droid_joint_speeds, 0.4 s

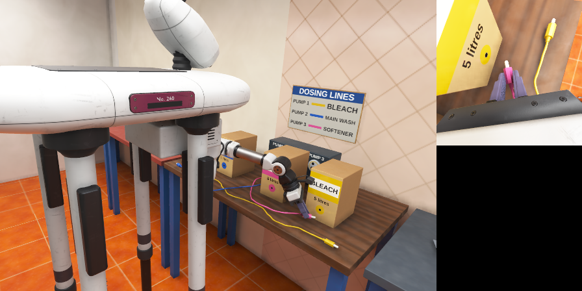R joints -53 86 99 128 108 54 -17, 663 -177 43, 26 -48 -84, -88 -47 -1, 16. Torso joints 674. Base. Camera -277 -638 624, 65 70 -30, 74 -67 5

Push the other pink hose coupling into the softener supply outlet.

[-0.57, 0.13, -0.21, 0.38, 0.13, 0.31, -0.82, 1.00, 0.000, 0.000, 0.000, 0.000]
